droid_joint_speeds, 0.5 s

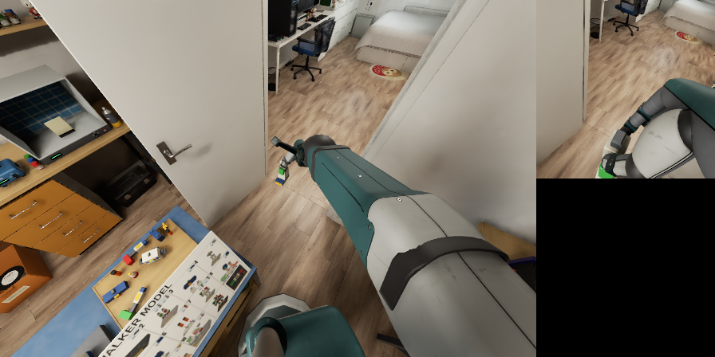R joints -83 19 98 23 44, 101 619 1217, -39 23 -89, 65 76 -9, 12, tips 17 27 124, 15 65 125, 6 44 67. Torso joints 743. Base. Head 77 55. Camera -44 244 1684, 13 56 -82, 98 -22 0

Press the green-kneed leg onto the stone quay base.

[0.00, 0.00, 0.00, 0.00, 0.00, 1.00, -0.002, 0.000, 0.000, 0.000, 0.000, 0.000, 0.000, 0.000, 0.000, 0.000, 0.000, 0.000, -0.002, 0.00, -0.04]
